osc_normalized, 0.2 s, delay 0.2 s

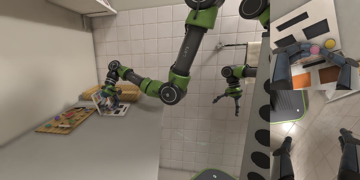R 175 -226 738, 31 0 -95, 95 0 31, 126, tips 0 -75 146, 12 74 147, -12 74 147. L 474 440 808, 0 0 -100, -32 95 0, 19, tips 0 20 129, 12 -17 131, -12 -17 130. Base. Camera -248 741 1130, 81 -52 -26, -56 -83 -5

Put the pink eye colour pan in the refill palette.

[0.000, 0.000, 0.000, 0.000, 0.000, 0.000, -1.00, 0.000, 0.000, 0.000, 0.000, 0.000, 0.000, 0.000, 0.000, 0.000, 0.000, 0.000, 0.000, 0.000, 0.000, 0.000, 0.63, 0.000, 0.022, -0.001, 0.000, -0.020, 0.001, 0.000, -0.016, -0.007, 0.000, 0.000, 0.000]
